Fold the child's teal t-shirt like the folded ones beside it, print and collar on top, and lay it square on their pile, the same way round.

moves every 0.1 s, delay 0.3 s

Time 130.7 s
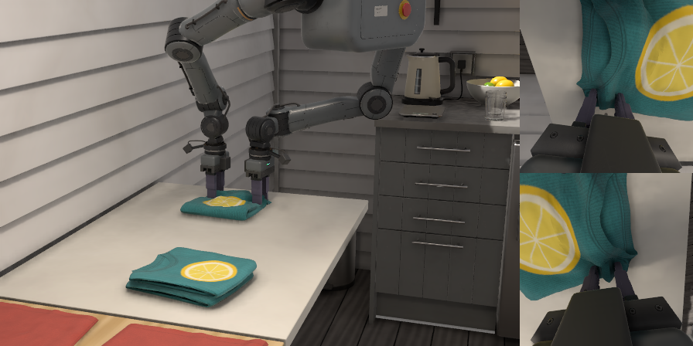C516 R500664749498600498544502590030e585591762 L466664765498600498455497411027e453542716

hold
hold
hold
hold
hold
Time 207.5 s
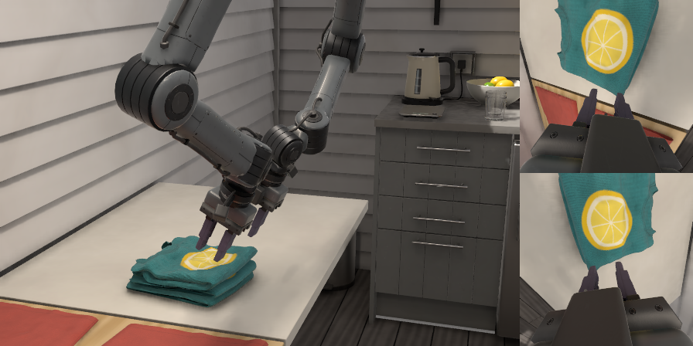C516 R490637618465592516417462540034e554545675 L473637583465592516584539461034e468543500

R471503516494500488500 L470503514494500488500
R469505516494500488500 L468505514494500488500
R478503511496500491500 L477503510496500491500
R491501504498500496500
hold
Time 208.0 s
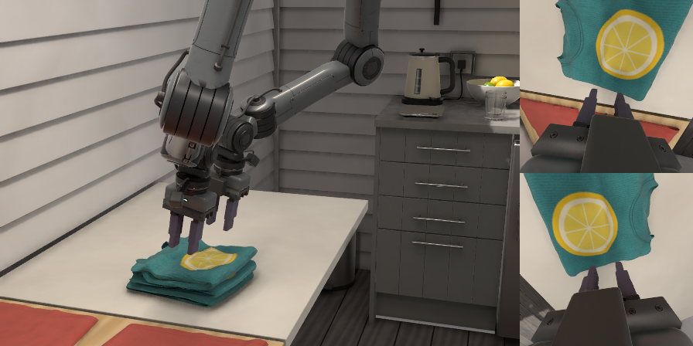C516 R475639625487599506411486542034e557552658 L458639590487599506590514458034e481551507

L501500500
hold
hold
R500499500
hold
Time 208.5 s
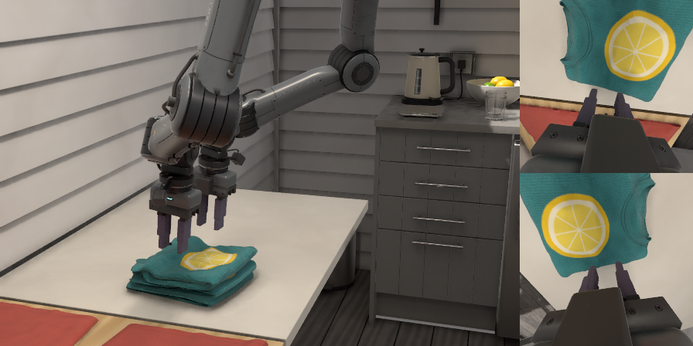C516 R473639626491599504410490543034e555553655 L456639591490599504590511458034e482551510

hold
R492501505499500499466 L491502505499500498466
R485502508499500497500 L484503509499500497500
R482503509499500497500 L482503512499500497500
R486504506498500497500 L485505509498500497500
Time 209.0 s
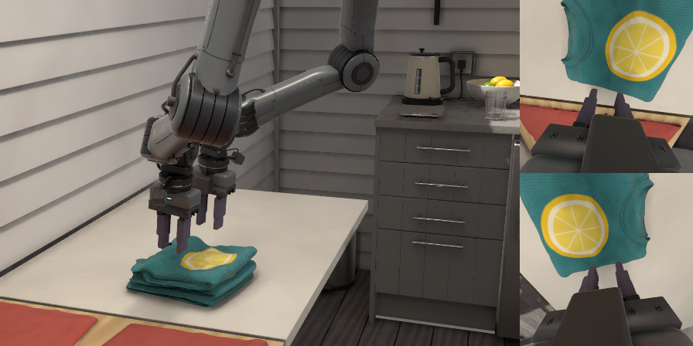C516 R472639627492600504410491543034e554553654 L455639591492600504590509458034e482552512

R490505506499500497500 L488506508499500497500
R490506507499500498500 L489506507499500498500
R491508505499500498500 L491509505499500498500
R493509504499500498500 L493511505499500498500
R494510503499500498500 L494511505499500498500
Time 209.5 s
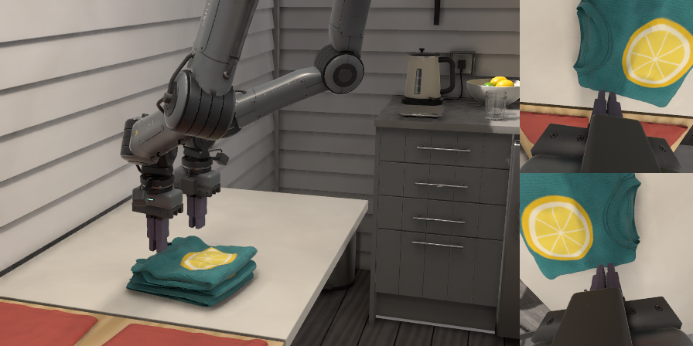C516 R464641631497600501410497543000e545553650 L447642597497600502591504458000e478551522

R495510503 L495512504
R496511503 L496512503
R497511501 L497511501
R497510501 L497509501
R497509501 L497508502
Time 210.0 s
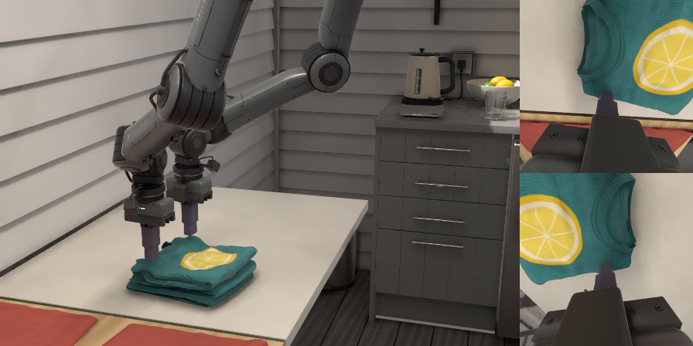C516 R461647633500600500410500543000e538552650 L443649599500600500591500458000e475550530

R498509501 L498508502
R498509501 L498508501
R498508501 L498508500
R498507501 L498507501
R499507501 L500506501
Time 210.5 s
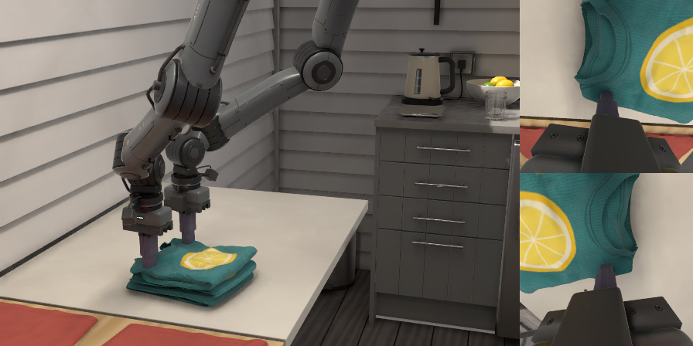C516 R459652633500600500410500543000e533551649 L442653600500600500591500458000e473549534

R499507500 L499506500
R499506500 L499505500
R499505500 L499504500
L500503500
R500501500
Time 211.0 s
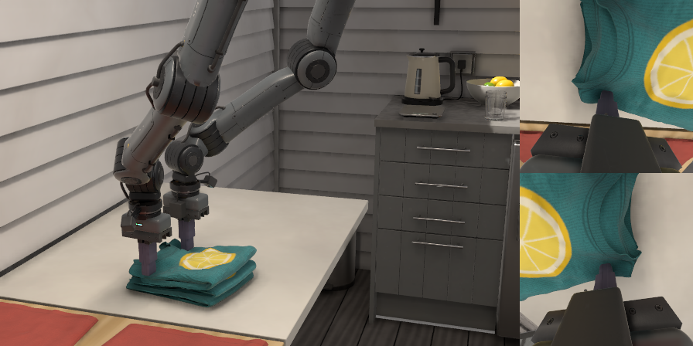C516 R459656634500600500410500543000e530550648 L441657600499600500591501458000e472548537

hold
hold
hold
hold
R501501500
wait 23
R500496500 L500497500
R501492500 L500492500
R501490500 L500490500
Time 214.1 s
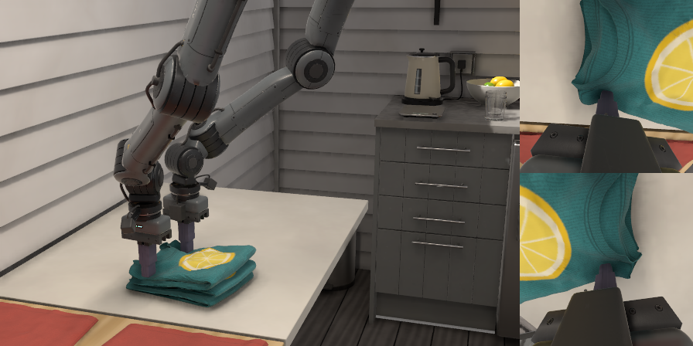C516 R459657634500600500410500543000e530550648 L441657600499600500591501458000e472548537

R500489499 L500489499
R499487499 L500488499
R501486500 L501486499
R503484500 L502484498
R505482499500500501500 L504482496500500501500
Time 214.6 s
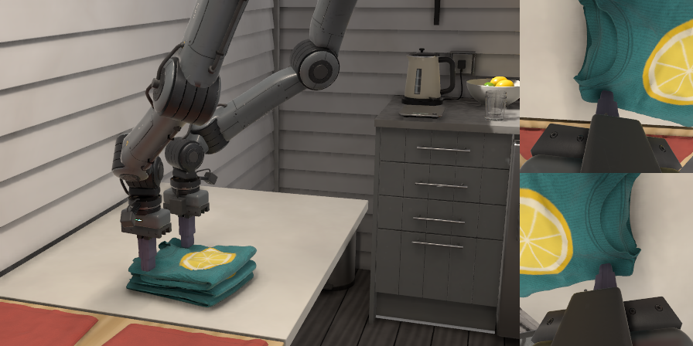C516 R459652633500600500410500543000e534551649 L441652600499600500591501458000e473549533

R507482497 L506481495
R509482497501500502500 L508482493501500502500
R510483497 L509483492
R513485495501500502500 L513485490501500502500
R517487494501500502500 L517486489501500502500
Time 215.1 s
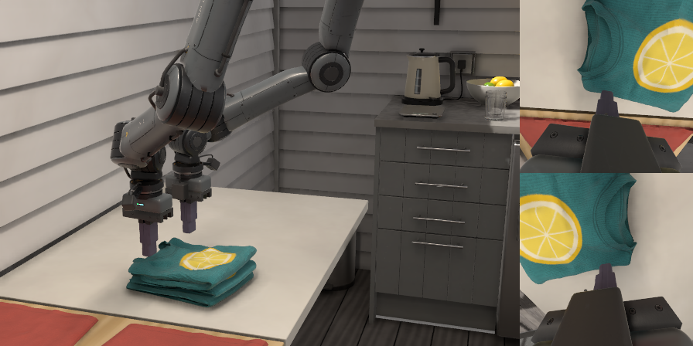C516 R461643633498600500410498543000e542553651 L443643598498600501591502458000e477551525

R523488491501500502500 L522488486501500502500
R528489489501500502500 L526489484501500502500
R528490489501500502500 L527490483501500502500
R518494493 L517494489
L505498496
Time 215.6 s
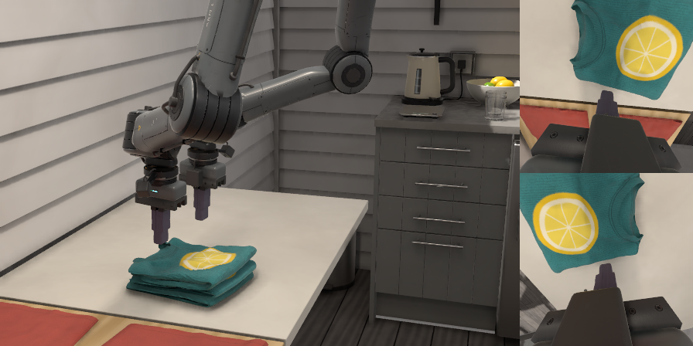C516 R471635629494600503410493543000e557554652 L453635592494600503590507458000e484552511

hold
hold
hold
hold
R509503495 L509503497
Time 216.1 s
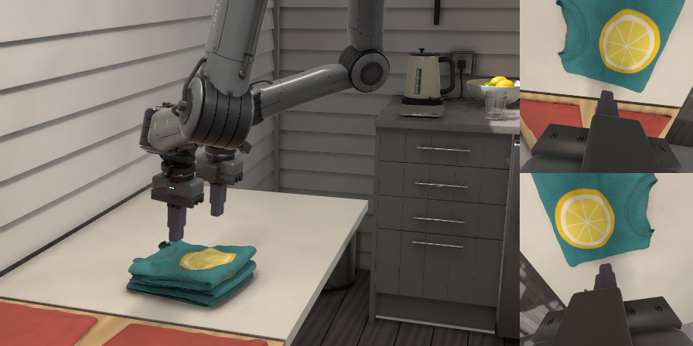C516 R477632627492600503410492543000e561553654 L459633588492600504590509458000e487552507

R519506490 L519506493
R523509488 L524509491
R519509490 L521509493
R516509491500500499500 L517509494499500499500
R515510491 L517510495
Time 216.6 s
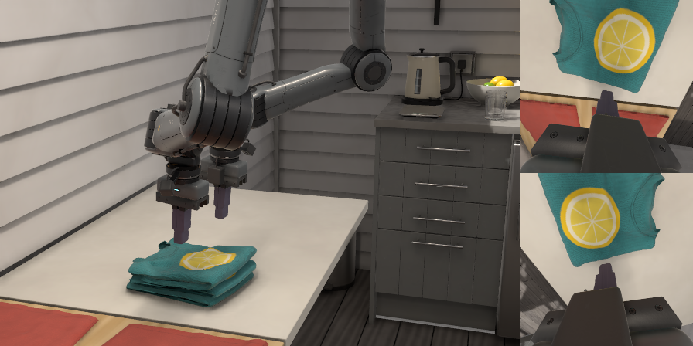C516 R483634624493600503410492543000e564552656 L464634586493600504590508458000e487551503

R514512492499500499500 L515511496
R512513493499500499500 L513512496500500499500
R511514492499500499500 L512514497500500498500
R510514493499500498500 L511515497499500498500
R508515495 L509515498
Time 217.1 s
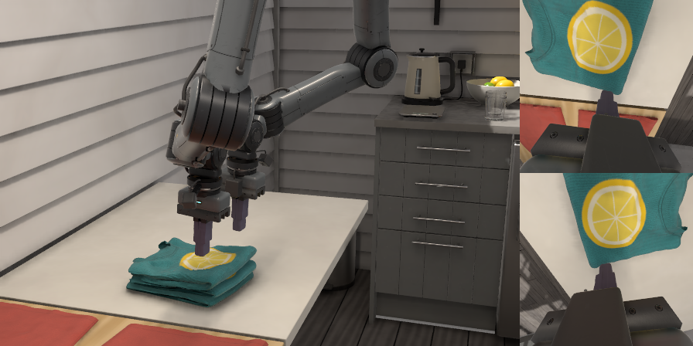C516 R491640619494600503410494543000e566552658 L473640583494600503590507458000e487551501

R505514496499499499500 L506514498499500499500
R503513497499500499500 L504514498499500498500
R502513499500500498500 L503513500
R502512499 L502512500500500499500
R502512499499500499500 L501511499500500499500
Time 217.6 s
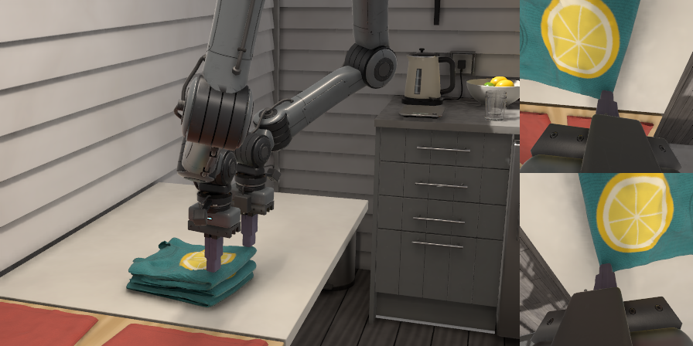C516 R495648616497600501409497542000e565552657 L478648582497600501591504458000e487551503

R502512500499500499500 L501511499499500498500
R500510500499500499500 L501511500
R500506500
L500502500
hold
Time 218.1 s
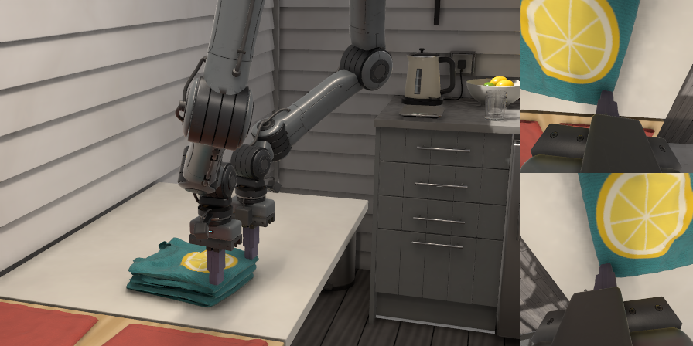C516 R496655616499600500409499543000e562553655 L479655581500600500591500458000e487552507

hold
hold
R500496500 L500496499
R500490500 L500491499
R500487500 L500487500
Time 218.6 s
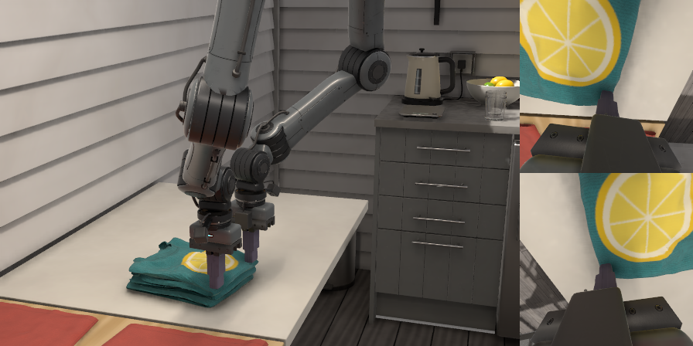C516 R496656616500600500410500543000e562553655 L479656581500600500591500458000e487552507

R501485501 L500485500
R501482501 L500481499
R502481501 L501481498
R502488500 L501488498
R501496500
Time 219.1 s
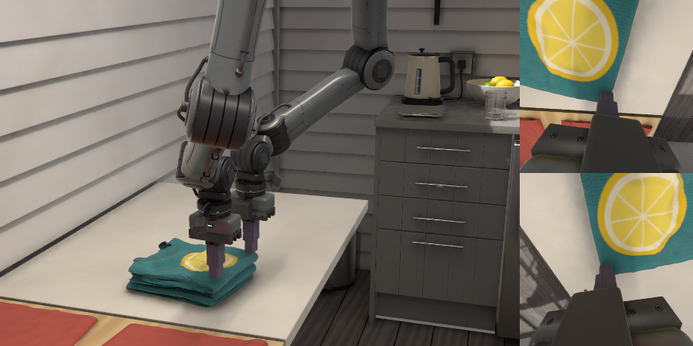C516 R496648616499600500410500543000e566552656 L479648581500600500591500458000e489552503

hold
hold
L500500500
hold
R500495501500500500540 L500495499500500500540
R502485503500500500540 L501485497500500500540
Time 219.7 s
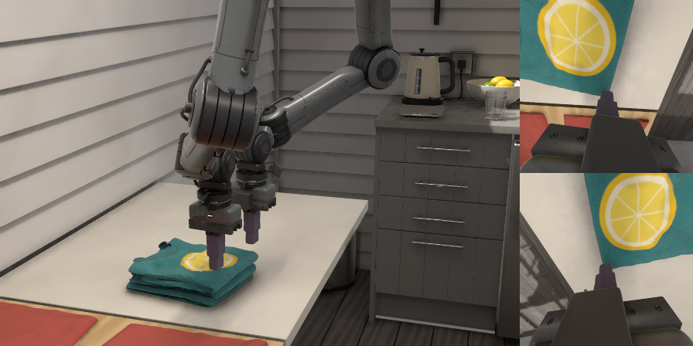C516 R497645616500600500410500543000e567552656 L479645581500600500591500458000e490552502

R504479504500500499540 L501479495500500500540
R506478505500500499540 L500477494500500500540
R506478507500500500540 L500478493500500500540
R508478509500500500540 L500478492500500500540
R509478509500500500540 L501478492499500500540
